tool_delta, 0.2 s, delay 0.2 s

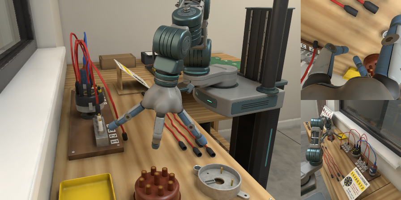R 10 348 612, -15 99 2, -9 1 -100, 26, tips 0 -22 158, 124 0 138, 0 22 157, -124 0 138. Base. Camera 1283, -1 36 93, 100 2 0

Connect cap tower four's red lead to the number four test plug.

R493490500498498477493t500503499i500500500m500496499r500500499 B500500500
